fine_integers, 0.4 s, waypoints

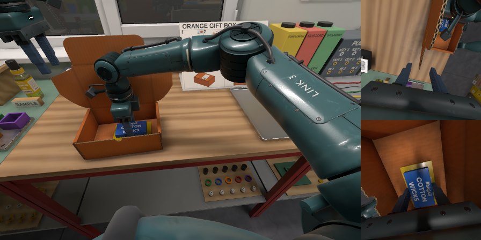R 508 29 840, 0 -1 -100, 99 -14 0, 54. L 605 197 1037, -1 -5 -100, -99 13 1, 46. Base. Camera 109 -24 1210, 70 -21 -68, -29 -96 0
50833,2862,84020,23651,20580,-104,5382,60462,19748,103705,20373,-23332,482,4645,0,0,0

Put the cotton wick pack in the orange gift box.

50847,2881,83869,23637,20591,-70,6682,60434,19750,103711,20371,-23332,480,4645,-2,-9,-4
